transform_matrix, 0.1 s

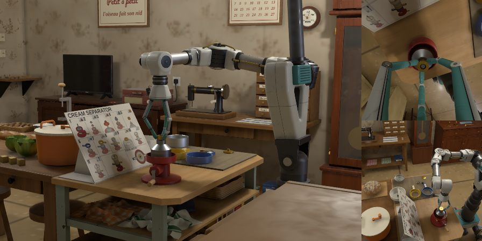R 488 166 177, -1 0 -100, -77 -64 0, 27, tips 0 -16 198, 19 11 199, -19 11 199. Base. Camera -628 1770 526, 53 -83 -14, -84 -54 1
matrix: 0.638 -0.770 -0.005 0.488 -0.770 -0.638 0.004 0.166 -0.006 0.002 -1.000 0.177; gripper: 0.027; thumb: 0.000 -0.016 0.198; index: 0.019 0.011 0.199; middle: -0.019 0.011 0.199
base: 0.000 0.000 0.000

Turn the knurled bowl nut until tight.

matrix: 0.081 -0.997 -0.001 0.489 -0.997 -0.081 -0.002 0.164 0.002 0.001 -1.000 0.178; gripper: 0.013; thumb: 0.000 -0.006 0.195; index: 0.003 0.002 0.193; middle: -0.003 0.002 0.193
